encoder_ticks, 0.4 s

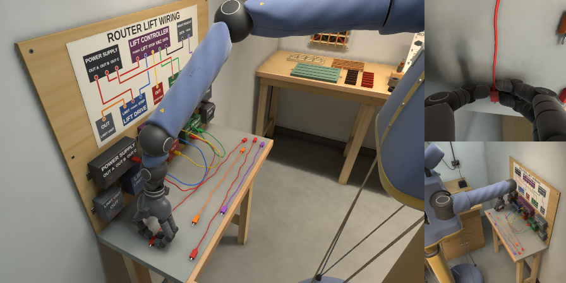R joints 86 -7 -125 76 -44 4 -6, 721 276 5, 0 20 -98, -100 -2 -1, 12, tips 0 -21 159, 15 9 159, -15 18 160. Torso joints 873. Base. Camera 335 681 768, 33 -74 -58, -91 -40 0
3024,1972,628,2907,1545,2099,1984,12,0,-21,159,15,9,159,-15,18,160,873,0,0,2048

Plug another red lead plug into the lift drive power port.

3024,1974,627,2910,1547,2097,1984,0,0,7,140,15,-10,146,-15,-6,147,873,0,0,2048
